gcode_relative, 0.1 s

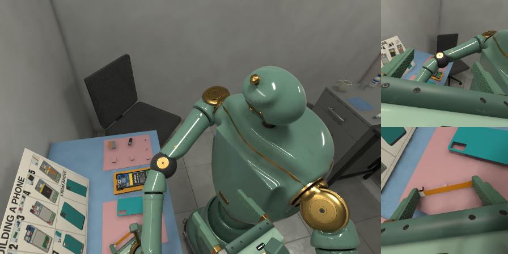R 538 -76 15, 19 -74 -65, -97 -25 0, 99. L 345 129 457, 3 -100 -10, -99 -2 -10, 110. Base. Camera 542 258 898, -41 -58 -70, -86 50 9

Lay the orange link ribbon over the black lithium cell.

T1 G91 G1 X-0.2 Y-0.3 Z10.0 A0.0 B0.0 C0.0 S95.9
